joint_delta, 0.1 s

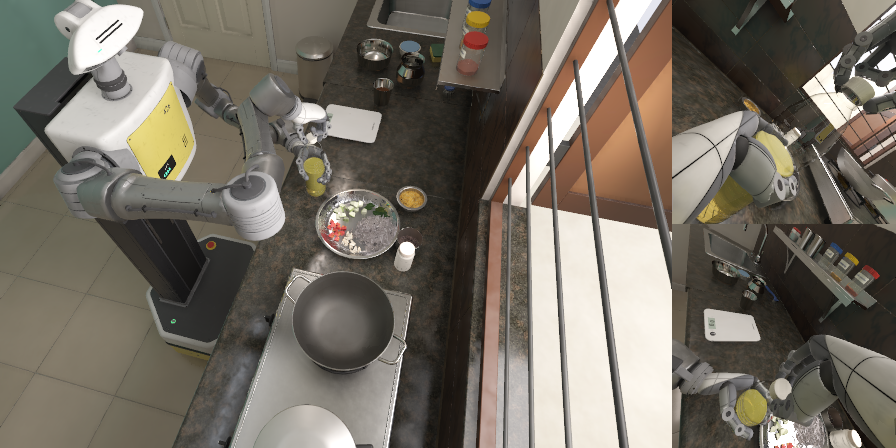R joints 98 24 -79 123 58 -73 83, 455 194 253, -1 0 -100, 72 69 -1, 25, tips 15 30 134, 26 72 136, 6 71 136, -11 43 71. L joints -17 36 -20 136 38 -18 76, 464 164 113, 26 -96 -9, -96 -26 1, 38, tips 15 -29 132, 25 -98 138, 7 -69 136, -12 -83 131. Torso joints 741. Camera 731 -633 1094, -13 54 -83, 97 24 1

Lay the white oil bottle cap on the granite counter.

R500500500500500500500481t507548474i497473489m499476487r500500498 L500502498497502504497485t501478495i499507500m499508498r500503499
